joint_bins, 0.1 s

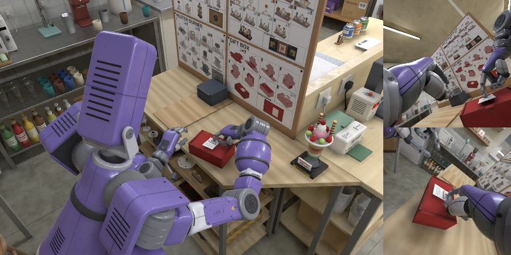R joints 83 11 -42 69 76 -80 -51, 565 41 910, 0 12 -99, 2 99 12, 0, tips 32 78 94, 29 111 121, 5 40 64, -10 38 58. L joints 46 38 -70 139 -73 -98 77, 430 143 995, 86 26 -44, -39 -22 -90, 10, tips 15 -29 125, 15 -64 126, 7 -43 74, -10 -40 66. Torso joints 414. Base. Camera -83 -570 1800, 46 60 -66, 76 -65 -6

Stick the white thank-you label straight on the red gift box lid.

128 128 128 128 128 128 128 0 128 128 128 128 128 128 128 128 128 128 128 128 128 128 128 128 128 127 127 26 128 128 128 128 128 128 128 128 128 128 128 128 128 128 128 128
